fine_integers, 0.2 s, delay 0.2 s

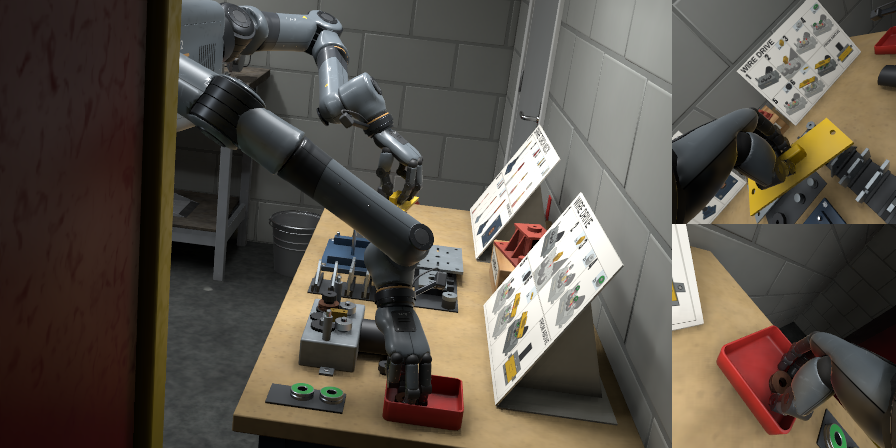R 682 -297 870, 2 -1 -100, 53 -85 2, 36, tips 17 22 123, 26 75 125, 6 74 125, -13 41 59. L 506 192 1045, 0 -1 -100, -100 5 0, 7, tips 17 -34 123, 24 -57 125, 6 -57 124, -14 -43 56. Base. Camera 928 -1528 1534, -29 91 -30, 94 33 10
68158,-29704,87031,30043,8634,185,3597,1727,2179,12314,2606,7468,12488,560,7382,12473,-1338,4142,5893,50589,19179,104484,21676,-22737,106,710,1730,-3357,12293,2442,-5734,12476,560,-5701,12439,-1362,-4334,5582,0,0,0

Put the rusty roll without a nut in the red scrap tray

68079,-29608,87537,30022,8635,136,4660,1601,1256,12444,2574,7532,12484,560,7685,12486,-1327,3985,6633,50649,19165,104482,21676,-22734,98,0,2230,-7157,10293,2243,-3156,11097,560,-3802,11338,-1342,-4344,5585,-3,-1,0
